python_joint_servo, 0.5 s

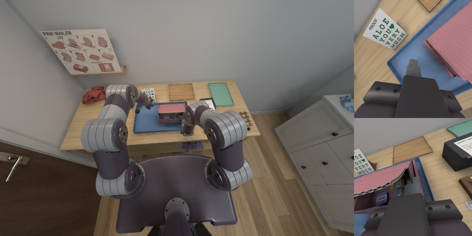R joints -20 40 74 64 22 -60 5, 523 -93 898, 89 -1 -46, -6 -99 -9, 2. L joints -1 37 50 61 18 5 -69, 599 175 937, 47 -3 -88, -70 -62 -35, 0. Torso joints 818. Base. Camera 11 -3 1679, 52 -3 -85, -6 -100 0
right.servo_j([-0.358, 0.691, 1.286, 1.117, 0.382, -1.056, 0.081])
right.gripper.move(0.002)
left.servo_j([-0.017, 0.642, 0.867, 1.060, 0.319, 0.081, -1.210])
left.gripper.move(0.000)
torso.move(0.818)
base.move(0.000, 0.000, 0.000)

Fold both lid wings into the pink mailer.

right.servo_j([-0.356, 0.692, 1.284, 1.116, 0.380, -1.051, 0.083])
right.gripper.move(0.000)
left.servo_j([-0.041, 0.889, 0.704, 0.768, 0.283, 0.386, -1.426])
